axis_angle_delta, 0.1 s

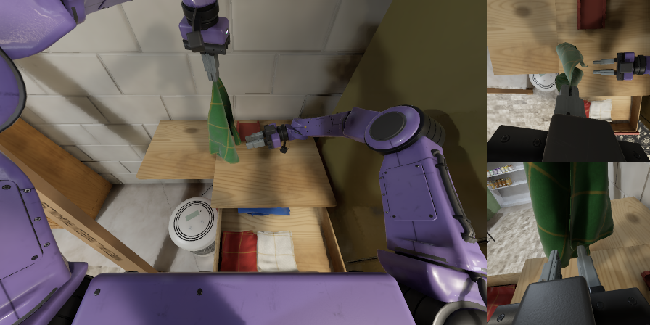R 584 -22 1032, -6 95 -30, 100 6 0, 27. L 578 82 1309, 21 0 -98, -21 -98 -4, 2. Base. Head 0 54. Camera 123 0 1530, 58 0 -81, 0 -100 0

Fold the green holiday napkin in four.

left position: 0.0 0.0 0.0; rotation: -0.23 -0.14 0.96 0.1; gripper: 0.0
base: 0.0 0.0 0.0
head: 0.0 -0.1
